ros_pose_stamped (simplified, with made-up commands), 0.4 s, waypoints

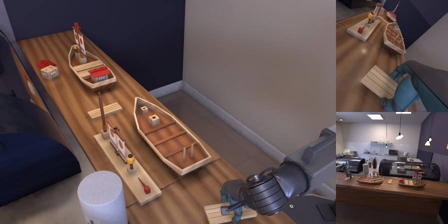R 615 217 49, -1 0 -100, 15 -99 0, 51, tips 16 13 122, 24 79 123, 6 79 123, -8 29 70, -16 30 61. Base. Camera 828 727 787, -5 -80 -60, -100 5 0
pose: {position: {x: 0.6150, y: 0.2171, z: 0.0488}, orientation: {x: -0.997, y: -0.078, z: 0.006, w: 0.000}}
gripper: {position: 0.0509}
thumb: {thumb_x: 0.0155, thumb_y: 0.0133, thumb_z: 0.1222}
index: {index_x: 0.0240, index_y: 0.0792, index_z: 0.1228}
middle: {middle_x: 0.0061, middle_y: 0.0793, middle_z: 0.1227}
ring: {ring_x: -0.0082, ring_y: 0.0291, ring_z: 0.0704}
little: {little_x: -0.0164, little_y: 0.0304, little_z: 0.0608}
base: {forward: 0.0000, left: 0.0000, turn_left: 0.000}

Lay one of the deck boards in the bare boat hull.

pose: {position: {x: 0.6438, y: 0.1629, z: 0.1196}, orientation: {x: -0.994, y: -0.114, z: 0.006, w: 0.000}}
gripper: {position: 0.0359}
thumb: {thumb_x: 0.0165, thumb_y: 0.0315, thumb_z: 0.1191}
index: {index_x: 0.0230, index_y: 0.0687, index_z: 0.1219}
middle: {middle_x: 0.0058, middle_y: 0.0687, middle_z: 0.1207}
ring: {ring_x: -0.0082, ring_y: 0.0279, ring_z: 0.0653}
little: {little_x: -0.0164, little_y: 0.0304, little_z: 0.0578}
